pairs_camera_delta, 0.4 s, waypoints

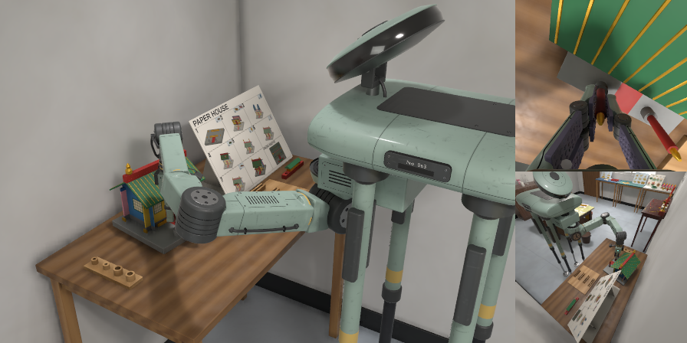R -232 123 1537, 1 89 45, 18 -45 88, 11. Base. Camera 893, -1 -89 -45

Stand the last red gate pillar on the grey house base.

position x=+0 y=+1 z=+0 rotation rx=+0.0 ry=+0.0 rz=+0.1 grip=+12 | base forward=+0 left=+0 turn_left=+0.0
